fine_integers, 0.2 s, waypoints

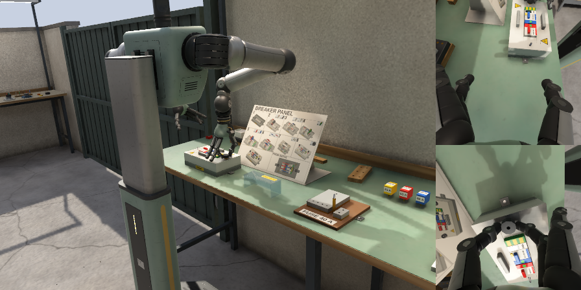R 305 -27 87, 0 -1 -100, -95 31 0, 21, tips 0 -20 145, 23 84 143, 0 19 146, -23 84 143. L 399 337 153, -2 -69 -73, -100 5 -2, 123, tips 0 71 145, 23 -103 129, 0 -70 147, -23 -102 129. Base. Camera -753 -1122 603, 65 70 -29, 72 -69 -6
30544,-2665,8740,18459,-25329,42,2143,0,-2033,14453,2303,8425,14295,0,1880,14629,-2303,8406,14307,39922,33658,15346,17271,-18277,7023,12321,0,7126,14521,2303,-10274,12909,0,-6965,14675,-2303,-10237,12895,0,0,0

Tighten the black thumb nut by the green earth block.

30541,-2686,8823,15995,-26935,26,666,0,-1028,14153,2303,8824,13996,0,388,14084,-2303,8899,13968,39939,33624,15363,17201,-18326,6944,12396,0,7173,14557,2303,-10197,12900,0,-6925,14713,-2303,-10172,12968,6,51,3
